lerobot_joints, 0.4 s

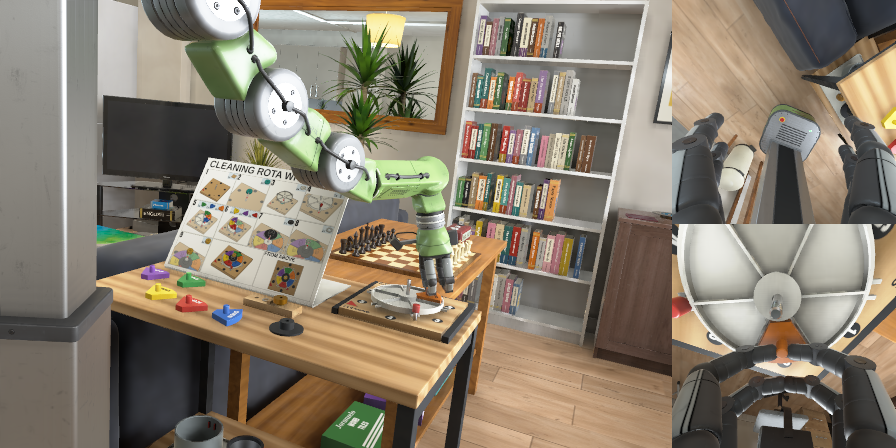R joints 47 41 8 40 141 96 108, 461 -671 50, -1 -23 -97, 100 -6 0, 6, tips 18 -12 131, 18 10 131, -18 6 129, -18 -6 129. L joints 4 -42 91 68 111 158 -141, 409 221 190, 0 1 -100, 37 -93 0, 126, tips 18 74 147, 18 -74 147, -18 -74 147, -18 74 147. Torso joints 760. Base. Camera -670 -316 422, 97 -10 -20, -9 -99 9
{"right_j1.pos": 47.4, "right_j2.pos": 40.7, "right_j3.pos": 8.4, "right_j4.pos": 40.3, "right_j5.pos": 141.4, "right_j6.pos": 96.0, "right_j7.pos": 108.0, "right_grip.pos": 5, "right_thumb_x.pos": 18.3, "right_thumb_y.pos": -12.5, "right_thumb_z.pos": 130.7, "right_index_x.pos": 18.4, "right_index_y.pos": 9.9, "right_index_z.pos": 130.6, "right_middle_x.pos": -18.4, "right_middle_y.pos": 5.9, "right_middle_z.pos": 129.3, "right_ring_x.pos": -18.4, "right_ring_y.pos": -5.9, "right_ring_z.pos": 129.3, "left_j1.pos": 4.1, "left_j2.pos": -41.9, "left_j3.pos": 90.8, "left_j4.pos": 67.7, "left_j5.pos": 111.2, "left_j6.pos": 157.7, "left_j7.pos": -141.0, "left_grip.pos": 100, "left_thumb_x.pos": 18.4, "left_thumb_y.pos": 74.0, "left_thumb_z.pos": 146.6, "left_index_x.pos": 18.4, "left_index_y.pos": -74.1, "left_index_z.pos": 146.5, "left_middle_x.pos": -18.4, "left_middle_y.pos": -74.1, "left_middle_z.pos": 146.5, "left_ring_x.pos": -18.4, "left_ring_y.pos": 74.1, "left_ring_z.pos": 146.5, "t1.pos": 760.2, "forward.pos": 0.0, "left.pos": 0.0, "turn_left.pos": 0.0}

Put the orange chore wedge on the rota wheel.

{"right_j1.pos": 47.4, "right_j2.pos": 40.4, "right_j3.pos": 8.8, "right_j4.pos": 40.6, "right_j5.pos": 141.1, "right_j6.pos": 96.6, "right_j7.pos": 107.6, "right_grip.pos": 9, "right_thumb_x.pos": 18.1, "right_thumb_y.pos": -15.5, "right_thumb_z.pos": 131.2, "right_index_x.pos": 18.4, "right_index_y.pos": 12.8, "right_index_z.pos": 131.0, "right_middle_x.pos": -18.4, "right_middle_y.pos": 8.5, "right_middle_z.pos": 129.5, "right_ring_x.pos": -18.4, "right_ring_y.pos": -8.8, "right_ring_z.pos": 129.5, "left_j1.pos": 4.1, "left_j2.pos": -42.0, "left_j3.pos": 90.9, "left_j4.pos": 67.7, "left_j5.pos": 111.2, "left_j6.pos": 157.7, "left_j7.pos": -141.0, "left_grip.pos": 100, "left_thumb_x.pos": 18.4, "left_thumb_y.pos": 74.0, "left_thumb_z.pos": 146.6, "left_index_x.pos": 18.4, "left_index_y.pos": -74.1, "left_index_z.pos": 146.5, "left_middle_x.pos": -18.4, "left_middle_y.pos": -74.1, "left_middle_z.pos": 146.5, "left_ring_x.pos": -18.4, "left_ring_y.pos": 74.1, "left_ring_z.pos": 146.5, "t1.pos": 760.2, "forward.pos": -0.1, "left.pos": -0.1, "turn_left.pos": 0.0}
